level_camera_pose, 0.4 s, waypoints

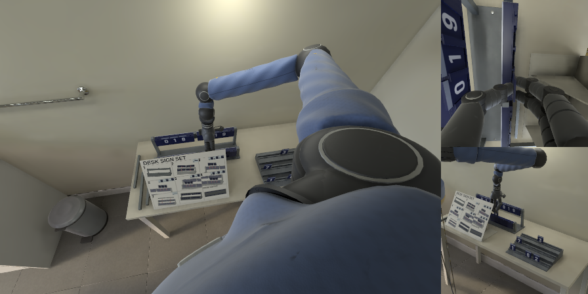R -66 805 614, 0 100 -6, 16 -6 -99, 0, tips 0 -11 175, 15 9 177, -15 9 177. Base. Head -41 52. Camera 954, 0 79 61, 100 0 0
R483701403500600494516494401000t500500500i500500500m500500500 B500500500 E500500

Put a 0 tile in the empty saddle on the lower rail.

R483703404500600494516494401000t500530482i500473486m500476487 E501500
